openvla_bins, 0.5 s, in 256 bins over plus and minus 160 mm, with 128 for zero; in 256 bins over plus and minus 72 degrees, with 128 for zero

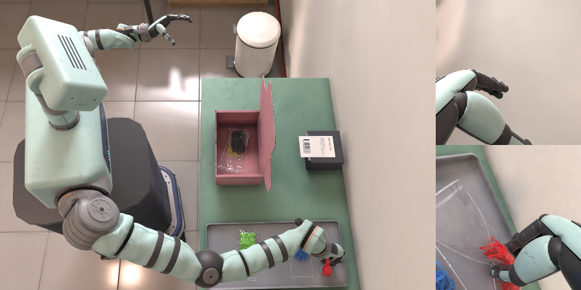R 341 359 1078, 0 70 72, 100 -3 2, 4, tips 13 26 105, 18 43 106, 3 43 107. L -124 -382 1164, 84 46 -27, -51 85 -13, 81, tips 13 10 103, 18 -89 104, 3 -89 105. Camera 1152, 1 -38 -93

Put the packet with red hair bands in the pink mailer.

128 122 119 128 128 128 0 129 141 123 126 120 124 129 124 126 128 128 128 128 128 128 255 128 128 128 128 128 128 128 128 128
